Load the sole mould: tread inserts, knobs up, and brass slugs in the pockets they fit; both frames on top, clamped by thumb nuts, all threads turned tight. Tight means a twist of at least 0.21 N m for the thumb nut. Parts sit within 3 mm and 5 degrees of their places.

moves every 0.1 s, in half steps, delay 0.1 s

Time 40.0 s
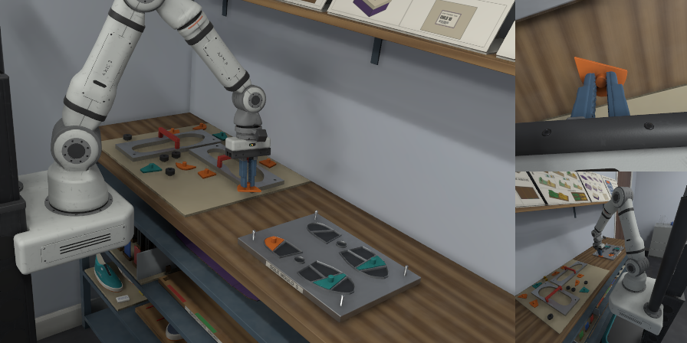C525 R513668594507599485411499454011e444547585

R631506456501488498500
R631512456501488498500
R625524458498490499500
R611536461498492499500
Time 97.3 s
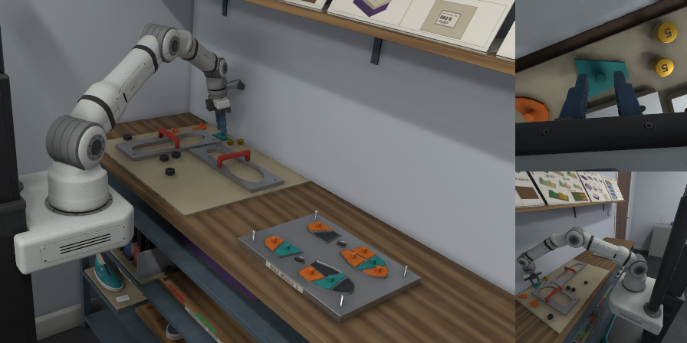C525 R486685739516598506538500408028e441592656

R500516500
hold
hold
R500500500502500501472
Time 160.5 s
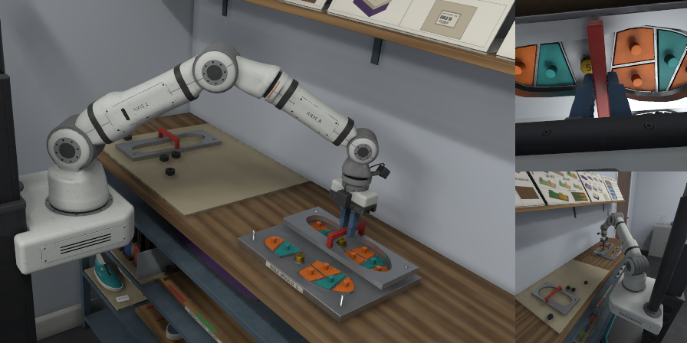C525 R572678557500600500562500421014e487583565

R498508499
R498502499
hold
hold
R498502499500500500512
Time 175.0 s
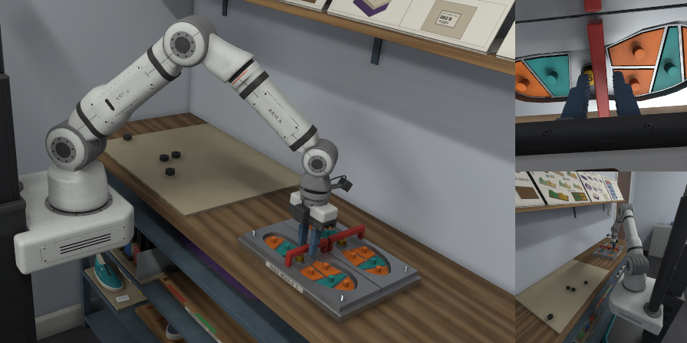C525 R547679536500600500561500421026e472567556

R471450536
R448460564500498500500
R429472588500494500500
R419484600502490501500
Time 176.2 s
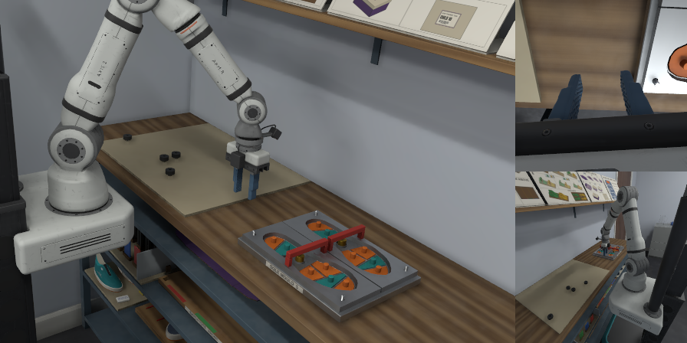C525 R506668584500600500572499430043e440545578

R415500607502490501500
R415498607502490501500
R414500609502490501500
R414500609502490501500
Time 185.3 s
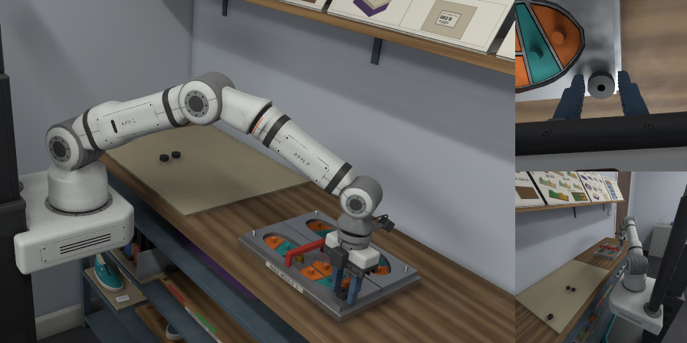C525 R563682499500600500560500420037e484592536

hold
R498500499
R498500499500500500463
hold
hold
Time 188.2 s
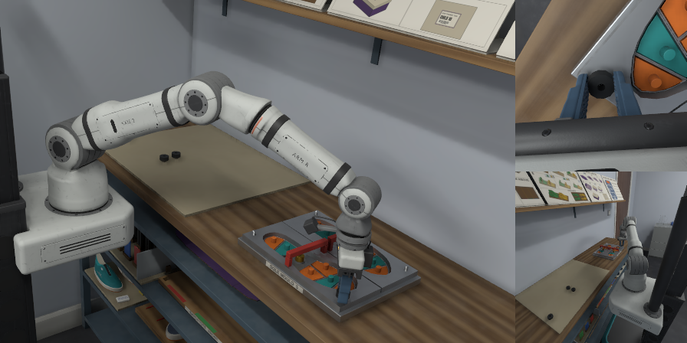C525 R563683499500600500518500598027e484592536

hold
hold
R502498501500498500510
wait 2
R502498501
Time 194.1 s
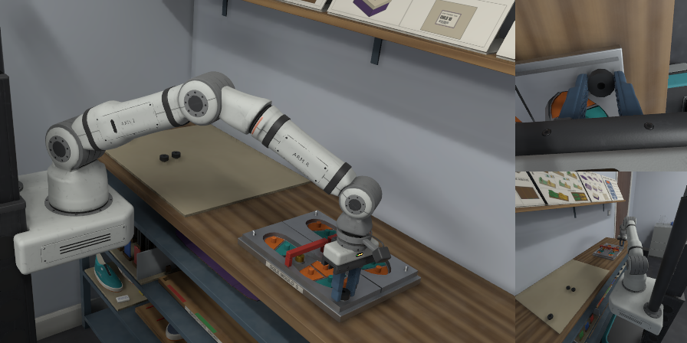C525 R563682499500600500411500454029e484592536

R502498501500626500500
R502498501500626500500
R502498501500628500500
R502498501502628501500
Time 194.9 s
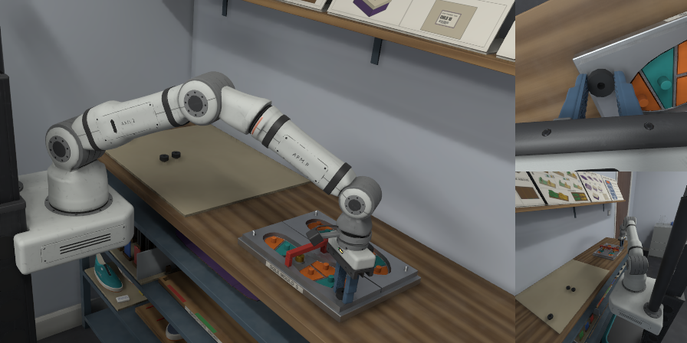C525 R563682499500600500473500596029e484592536

R502498501500554500500
hold
hold
hold
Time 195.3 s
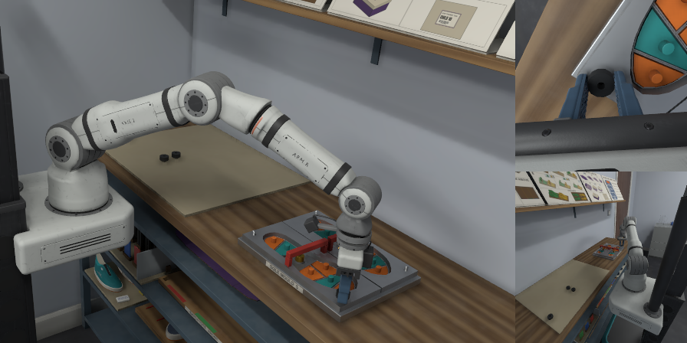C525 R563682499500600500519500598029e484592536

R502498501500498500510
R502498501500498500508
hold
hold
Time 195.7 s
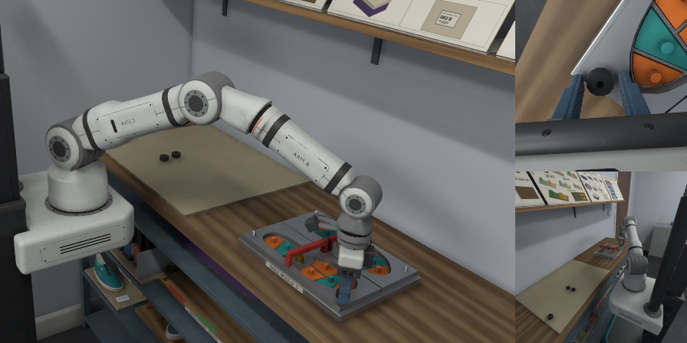C525 R563682499500600500518500598037e484592536

R498500499500474500500
R498500499500426500500
R500500500500390500500
R500500500500376500500
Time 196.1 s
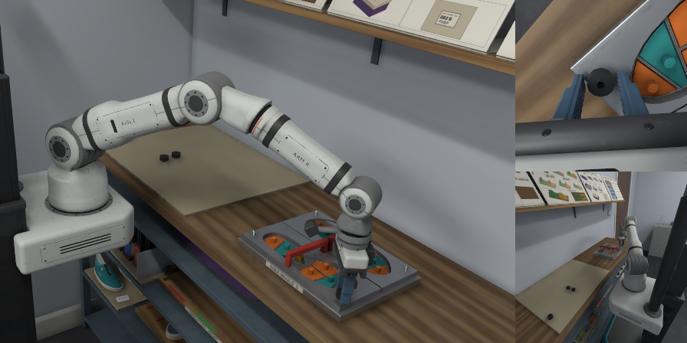C525 R563682499500600500486500599037e484592536

R500500500500374500500
R500498500501372498500
R500498500501372498500
R500500500500374500500
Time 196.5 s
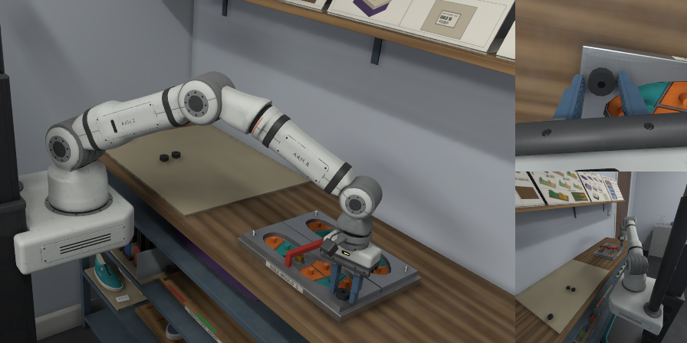C525 R563682499500600500415500552037e484592536

R500500500500374500500
R500500500500374500500
R498500499500372500500
R497500501500372500500
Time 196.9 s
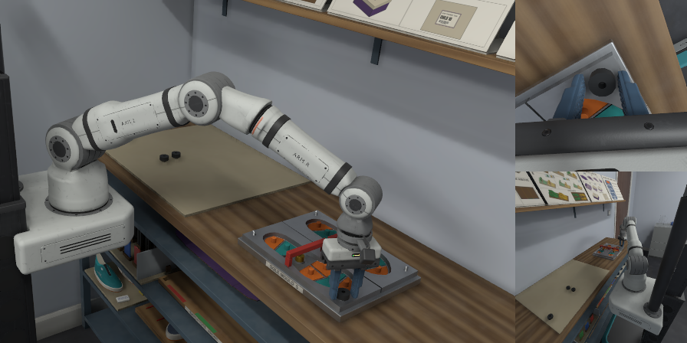C525 R563682499500600500406500467037e484592536

R499500502500374500500
R500498500501374498500
R500498500500374500500
R500500500500374500500
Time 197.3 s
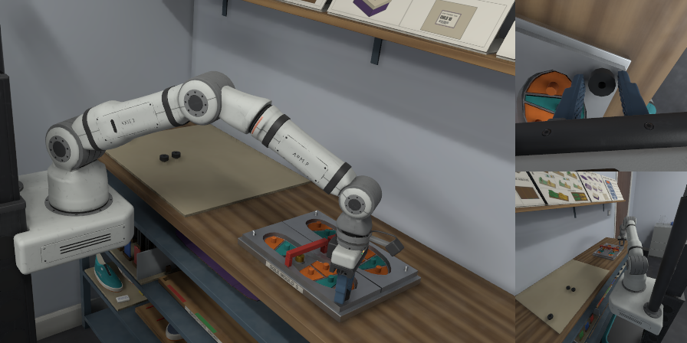C525 R563682499500600500466501406037e483592536

R500500500500374500500
R500500500501372498500
R500500500501372498500
R500500500498374499500
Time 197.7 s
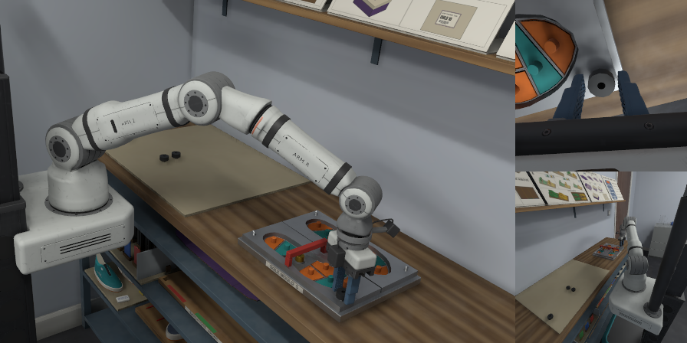C525 R563682499500600501551501414037e484592536

R500500500498374499500
R500498500500374500500
R500500500500374500500
R500500500500372500500
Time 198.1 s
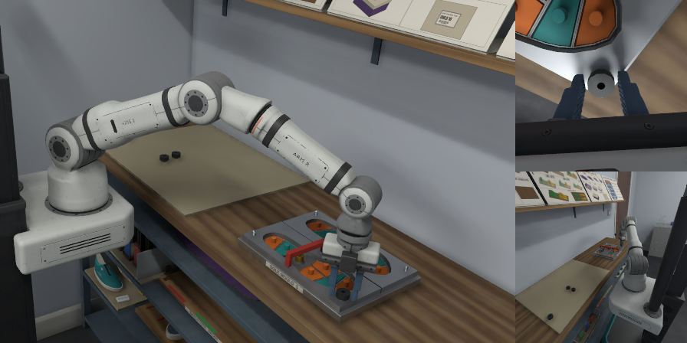C525 R563682499500600500599500485037e484592536

R500500500501372498500
R500498500501374498500
R500500500500400500463
R500500500500446500500
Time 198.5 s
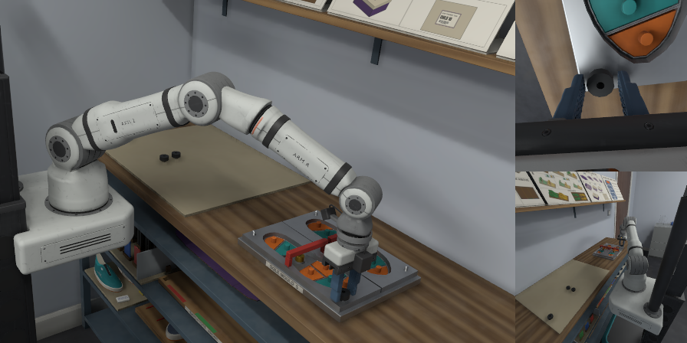C525 R563682499500600500575500566037e484592536

hold
hold
hold
hold
R502500501500528500500
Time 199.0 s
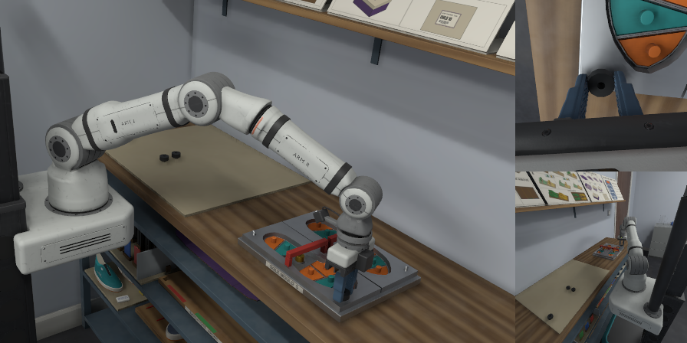C525 R563682499499600500565500576029e484592536

R502500501500574500500
R502500501500612500500
R502500501500626500500
R502500501500628500500
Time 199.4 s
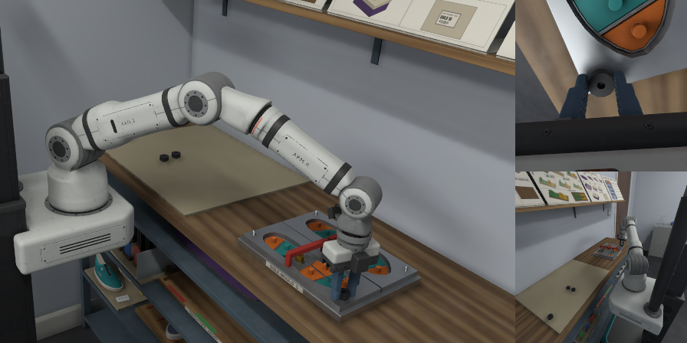C525 R563682499500600501595500533029e484592536

R500500500499630502500
R500500500499630502500
R500500500499628502500
R500500500500626500500
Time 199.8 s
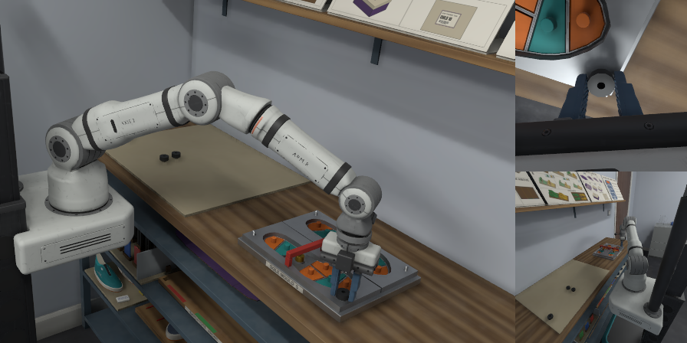C525 R563682499500600500585500447029e483592536

R500500500500628500500
R500498500502628501500
R500498500502628501500
R500498500502626501500
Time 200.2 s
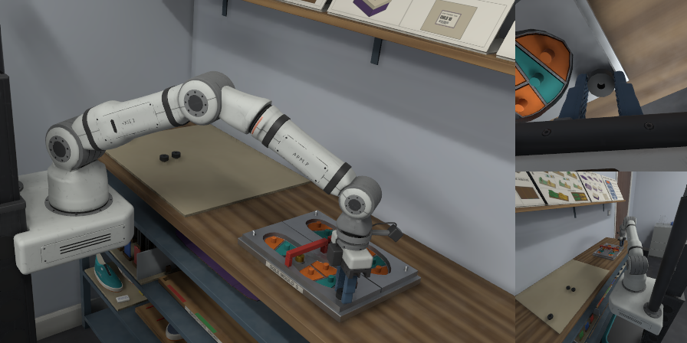C525 R563682499500600500512500401029e483592536

R499498502500626500500
R499498502500626500500
R499498502502628501500
R499498502502628501500
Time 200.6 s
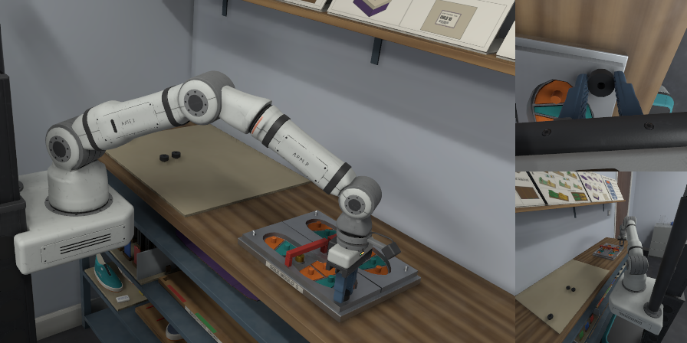C525 R563682499500600500431500428029e483592536

R501498503502626501500
R501498503500626500500
R501498503500628500500
R501498503502628501500
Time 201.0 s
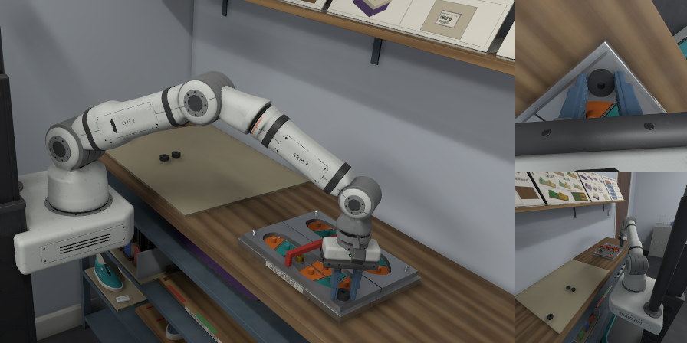C525 R563682499500600500400500508029e483592536

R501498503502626501500
R501498503502626501500
R502498501500626500500
R502498501500628500500
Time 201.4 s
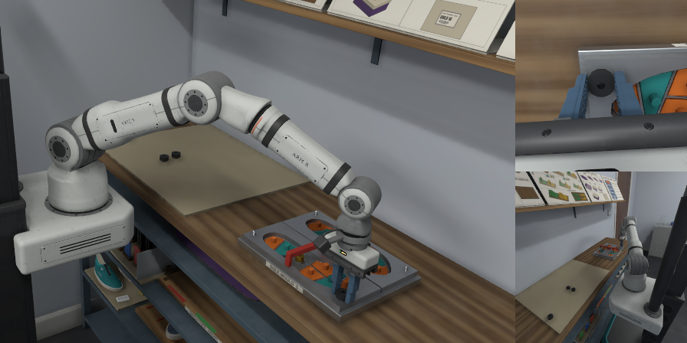C525 R563682499500600500443500582029e483592536

R502498501502628501500
R502498501502600501500
R502498501500552500500
R502498501500516500500
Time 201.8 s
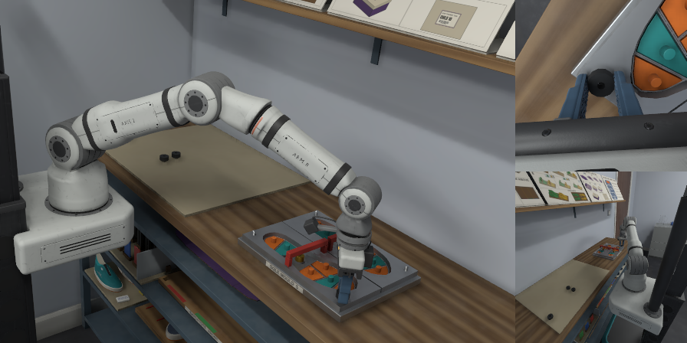C525 R563682499500600500516500599029e484592536

hold
hold
R502498501500498500510
R502498501500498500508
hold
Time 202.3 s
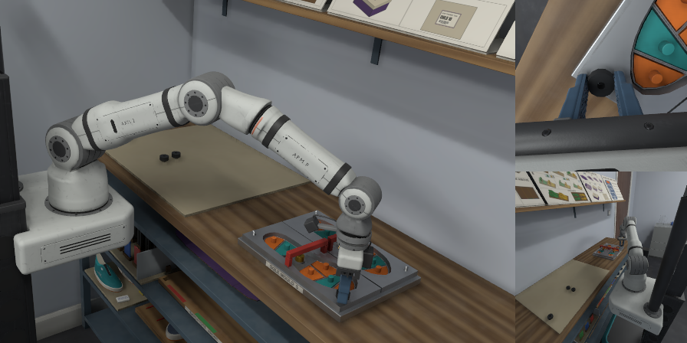C525 R563682499500600500519500598029e484592536

R500498500500500500500
R498500499500492500500
R500500500500452500500
R500500500500408500500
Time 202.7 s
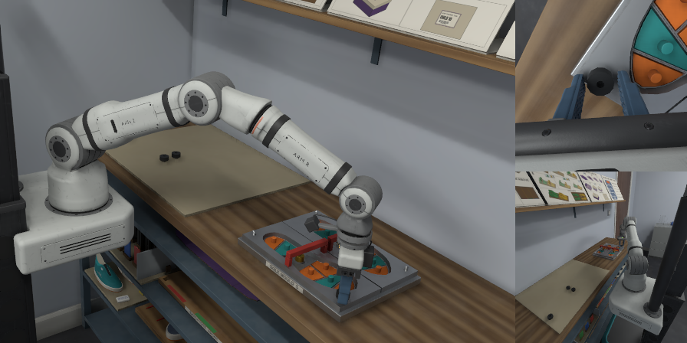C525 R563682499500600500517500599037e484592536

R500500500500384500500
R500500500501380498500
R500500500501378498500
R500498500500378500500
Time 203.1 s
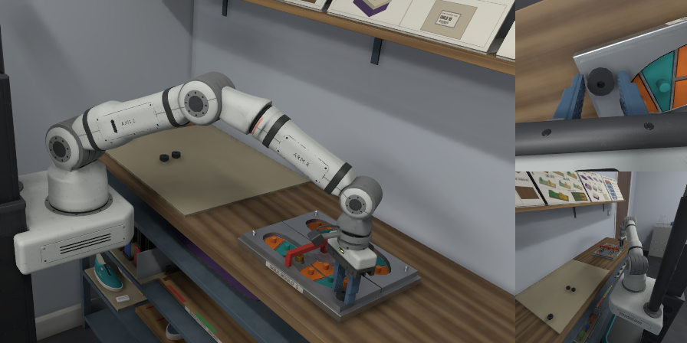C525 R563682499500600500448500585037e484592536

R498498499500378500500
R500500500500378500500
R500500500501378498500
R500500500501378498500
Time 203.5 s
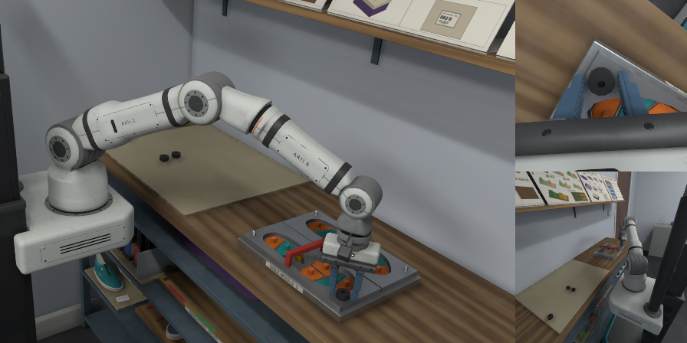C525 R563682499500600500401500517037e484592536

R500500500500378500500
R498500499500378500500
R500500500500378500500
R500498500500380500500
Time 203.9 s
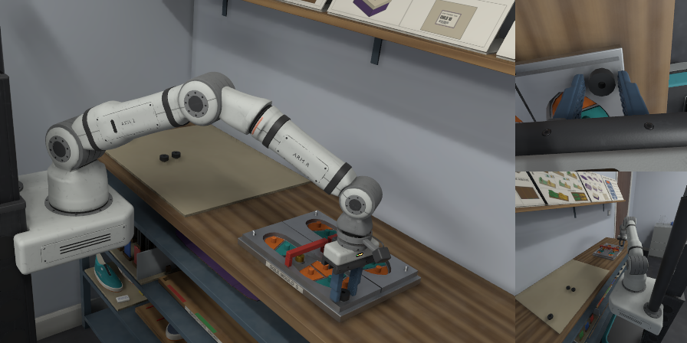C525 R563682499500600500423500437037e484592536

R500498500498378499500
R500500500501378498500
R500500500501378498500
R500500500500378500500
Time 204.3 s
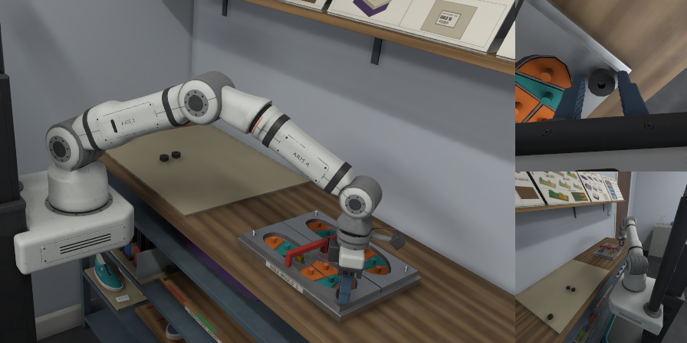C525 R563682499500600501507501400037e484592536

R500500500498378499500
R499500502500386500463
R498500499500426500500
R500500500500470500500
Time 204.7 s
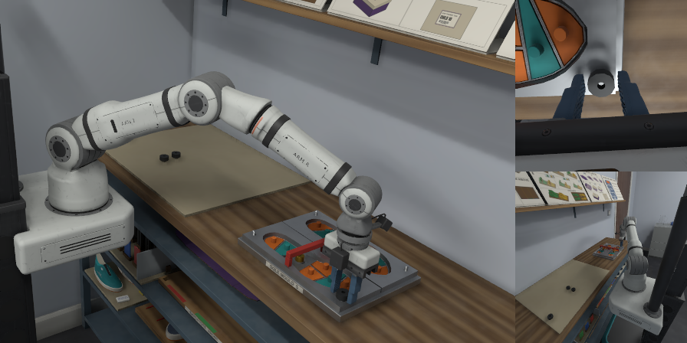C525 R563682499500600500572500430037e484592536

hold
hold
R500498500
hold
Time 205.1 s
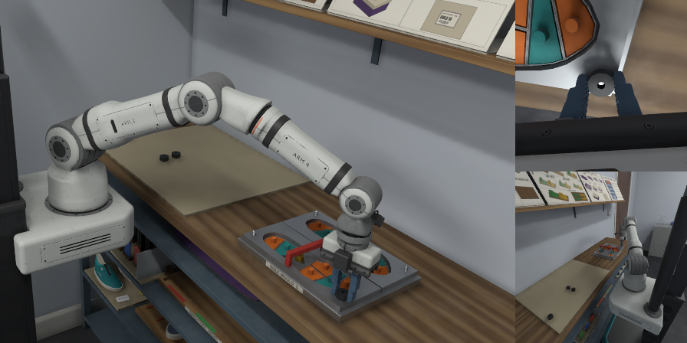C525 R563682499500600500580500441027e484592536

hold
R500498500500546500500
R500498500500592500500
R500498500500616500500
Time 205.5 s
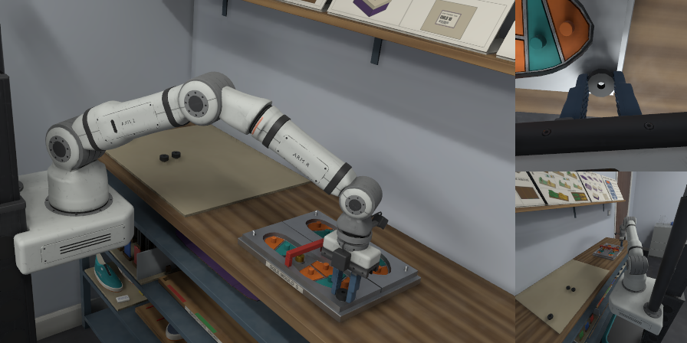C525 R563682499500600500559500419027e484592536

R500498500500618500500
R500498500500618500500
R500498500500618500500
R499498502500618500500
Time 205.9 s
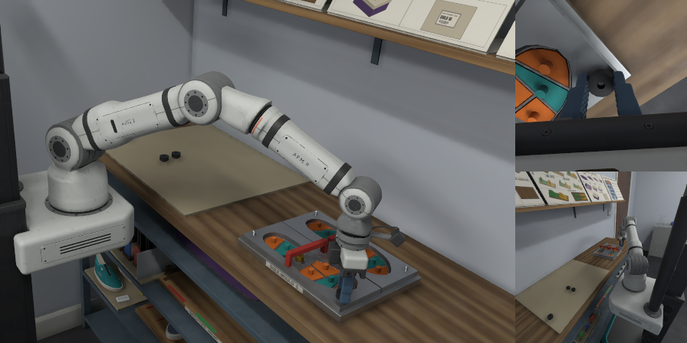C525 R563682499500600500491500400027e483592536

R499498502501618503500
R499498502501618503500
R499498502500618500500
R499498502500620500500
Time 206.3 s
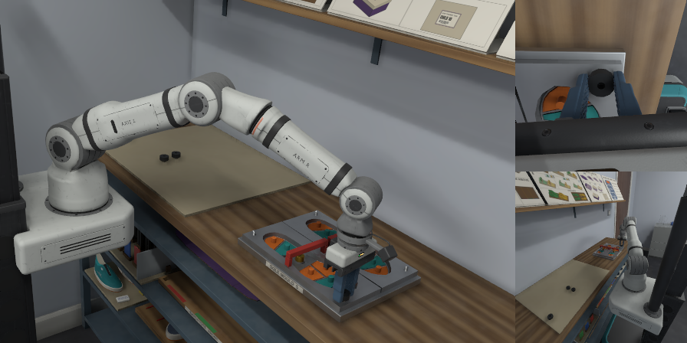C525 R563682499500600500415500447027e484592536

R501498503500620500500
R501498503500618500500
R501498503500618500500
R501498503502618501500
